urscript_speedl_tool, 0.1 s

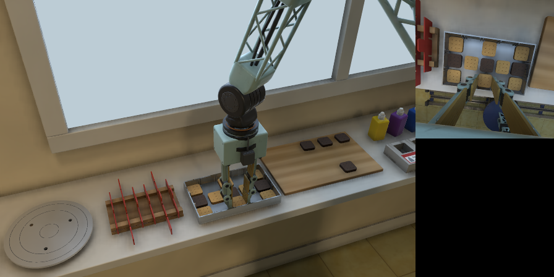R 76 831 833, 0 100 0, 95 0 32, 41. Camera 873, -1 60 80, 100 1 0

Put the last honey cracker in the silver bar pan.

speedl(in_tool([0.001, 0.000, 0.016, 0.00, 0.00, 0.00]), a=5)
rq_move(199)
